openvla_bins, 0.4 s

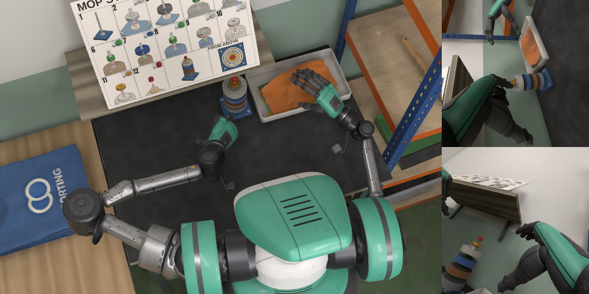R 231 -165 1738, -76 -33 55, -28 -60 -75, 96, tips 15 -12 123, 21 105 124, 4 107 125, -12 107 122, -28 104 102. L -16 -51 1681, -39 -27 88, -78 60 -17, 72, tips 15 12 123, 15 -106 123, 6 -44 74, -10 -41 66, -22 -39 59. Base. Camera 1709, -4 -41 -91

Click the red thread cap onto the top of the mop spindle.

done
